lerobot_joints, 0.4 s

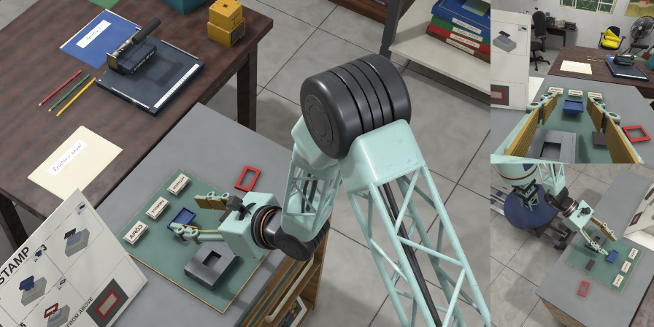R joints 29 53 121 -31 -51 3, 867 -310 117, 83 0 -56, 0 -100 0, 78. Torso joints 149. Camera 253 371 1538, 34 -49 -80, -83 -56 0
{"j1.pos": 29.0, "j2.pos": 53.1, "j3.pos": 121.3, "j4.pos": -30.9, "j5.pos": -51.0, "j6.pos": 3.5, "grip.pos": 44, "t1.pos": 148.7}

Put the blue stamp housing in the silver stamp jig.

{"j1.pos": 28.8, "j2.pos": 54.1, "j3.pos": 119.2, "j4.pos": -30.6, "j5.pos": -50.1, "j6.pos": 3.9, "grip.pos": 44, "t1.pos": 148.7}
